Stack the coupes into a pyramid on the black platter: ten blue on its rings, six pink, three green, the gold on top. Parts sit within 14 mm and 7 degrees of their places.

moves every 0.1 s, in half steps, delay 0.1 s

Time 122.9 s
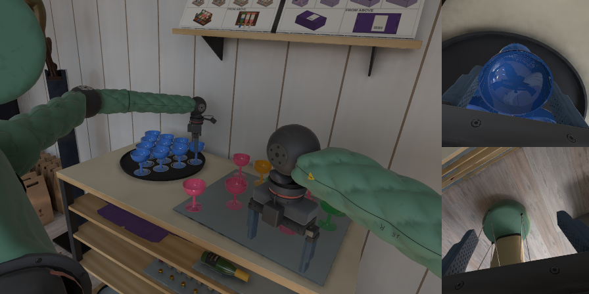C521 R534597357500600500572500431110e603560253 L478632574500600500506500400087e378560495

hold
L499496498500500500521
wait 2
L500496496
L500484496
L500464496
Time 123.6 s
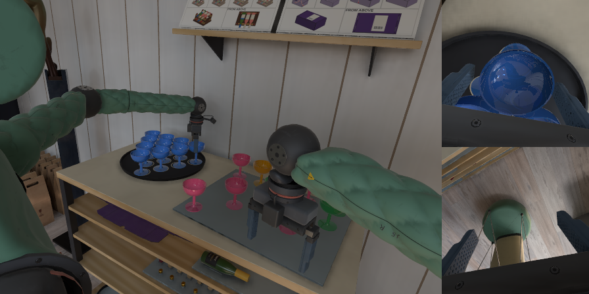C521 R534597357500600500572500431110e603560253 L478632574500600500506500400108e378560495

L507440492e524482498
L519422485e533474498
L541430471500496500500e546474497
L566460454500492500500
L587488443500488500500
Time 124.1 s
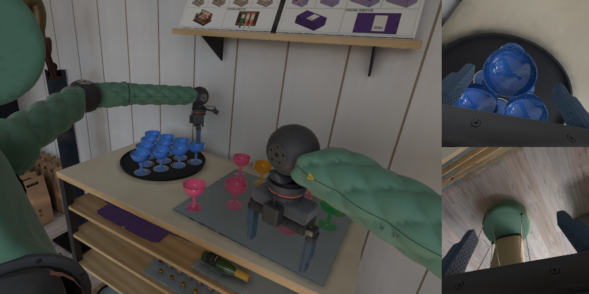C521 R534597356500600500572500430110e603560253 L484617571501600500508500400108e382553495

L590504439500486500500e579504498
L593506437500484500500e581502494
L591504438500484500500e585504492
L592506435500484500500
L592506435500484500500
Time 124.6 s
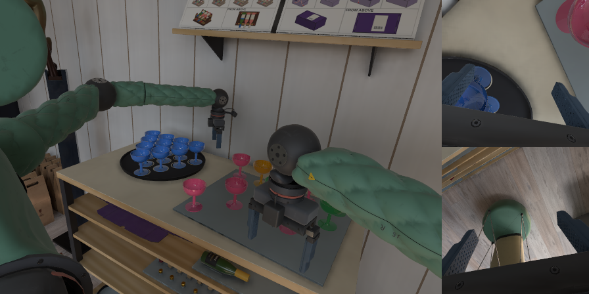C521 R534597357500600500572500431110e603560253 L508619556500600500522500402108e398552494

L590506439500486500500e593514486
L583506443500488500500e589510483
L570504452502492499500e578512484
L549502464502494499500e561514487
L529500477e549512489
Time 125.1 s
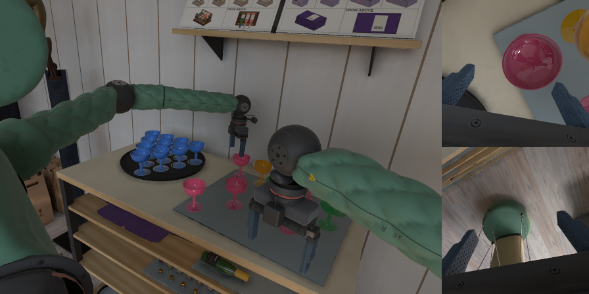C521 R535597356500600500572500431110e603560253 L530621542500600501532501405108e414553491

L510498490
L499496498499500498500
hold
hold
hold
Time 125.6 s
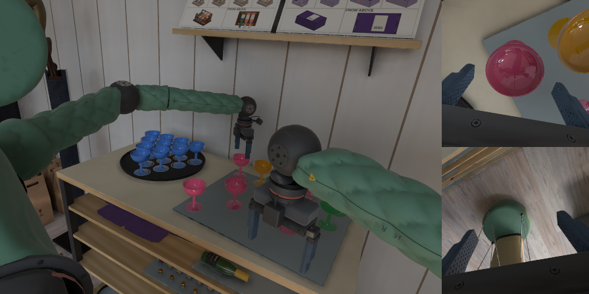C521 R535597356500600500572500430110e603560253 L533621540500600500533500406108e415553490

L497498499
L496498500
hold
L496498500
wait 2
L497510499500500500496
